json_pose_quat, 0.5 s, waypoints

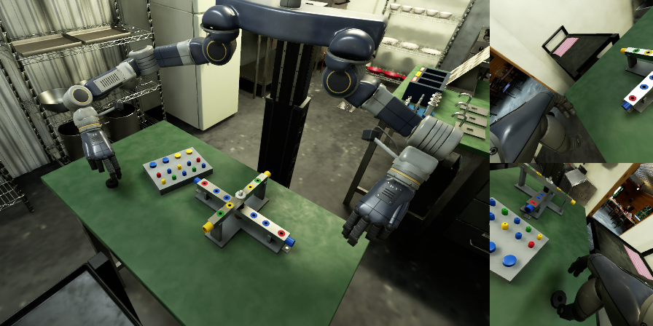R 498 -360 926, 0 0 -100, 42 91 0, 63, tips 15 8 125, 24 85 126, 7 86 125, -10 40 67, -21 39 60. L 442 376 1059, 0 -1 -100, -94 35 -1, 37, tips 15 -21 125, 23 -72 125, 6 -73 125, -10 -40 66, -21 -39 59. Base. Camera 881 301 1527, -69 -33 -64, -48 88 6
{"right": {"position": [0.498, -0.360, 0.926], "rotation": [0.002, -0.218, -0.976, -0.001], "gripper": 0.063, "thumb": [0.015, 0.008, 0.125], "index": [0.024, 0.085, 0.126], "middle": [0.007, 0.086, 0.125], "ring": [-0.010, 0.040, 0.067], "little": [-0.021, 0.039, 0.060]}, "left": {"position": [0.442, 0.376, 1.059], "rotation": [0.000, -0.571, 0.821, -0.004], "gripper": 0.037, "thumb": [0.015, -0.021, 0.125], "index": [0.023, -0.072, 0.125], "middle": [0.006, -0.073, 0.125], "ring": [-0.010, -0.040, 0.066], "little": [-0.021, -0.039, 0.059]}, "base": [0.000, 0.000, 0.000]}

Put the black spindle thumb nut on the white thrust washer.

{"right": {"position": [0.503, -0.377, 0.905], "rotation": [0.000, -0.240, -0.971, 0.001], "index": [0.024, 0.086, 0.126], "middle": [0.007, 0.086, 0.126]}, "left": {"position": [0.442, 0.377, 1.059], "rotation": [0.003, -0.569, 0.823, -0.002], "gripper": 0.036, "thumb": [0.015, -0.020, 0.124], "middle": [0.006, -0.073, 0.126], "ring": [-0.010, -0.040, 0.065], "little": [-0.021, -0.039, 0.060]}}
